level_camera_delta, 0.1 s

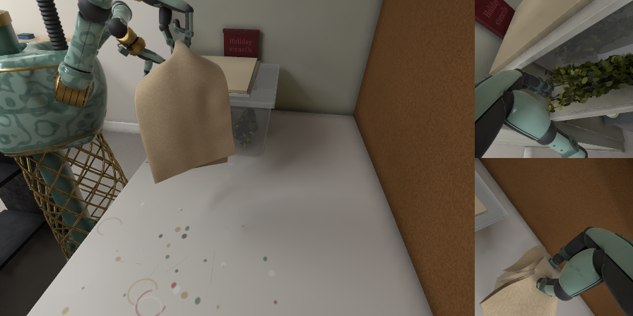R -108 137 596, 12 98 -15, 99 -14 -9, 5, tips 12 23 104, 15 44 106, 5 38 53. L -271 335 959, 0 100 0, -92 0 -39, 81, tips 13 10 103, 18 -89 104, 3 -89 105. Camera 482, 0 57 83, 100 -1 0

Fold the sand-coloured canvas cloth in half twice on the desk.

R499504505501502501495t502509498i501491497m500500500 L500500500500500500500
